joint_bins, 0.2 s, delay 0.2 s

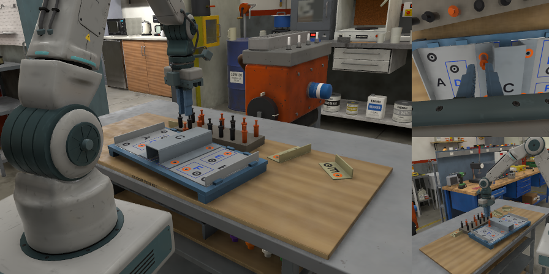R joints -2 22 5 109 -2 49 27, 526 47 993, 0 0 -100, -33 -94 0, 15. Torso joints 529. Camera -271 -437 1254, 83 44 -35, 45 -89 -5

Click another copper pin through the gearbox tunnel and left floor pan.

124 155 128 85 127 143 129 46 128
